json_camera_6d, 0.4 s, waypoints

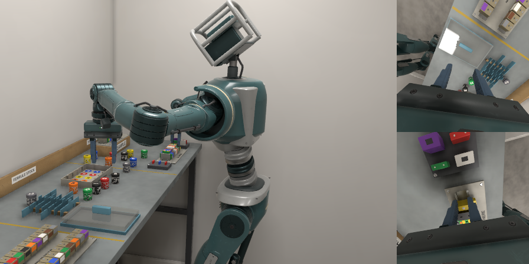R -121 63 2077, -6 97 22, 98 10 -18, 23. L -298 86 1242, -3 98 22, -100 -2 -9, 50. Base. Camera 1457, 4 -97 -23
{"right": {"position": [-0.121, 0.063, 2.077], "rotation": [0.194, -0.202, 0.960, 0.979, 0.101, -0.177], "gripper": 0.023}, "left": {"position": [-0.298, 0.086, 1.242], "rotation": [0.083, 0.221, -0.972, -0.996, -0.016, -0.088], "gripper": 0.050}, "base": [0.000, 0.000, 0.000]}

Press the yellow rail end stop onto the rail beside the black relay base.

{"right": {"position": [-0.121, 0.061, 2.077], "rotation": [0.194, -0.202, 0.960, 0.979, 0.101, -0.177], "gripper": 0.040}, "left": {"position": [-0.297, 0.086, 1.242], "rotation": [0.083, 0.222, -0.972, -0.996, -0.016, -0.088], "gripper": 0.050}, "base": [0.000, 0.000, -0.001]}
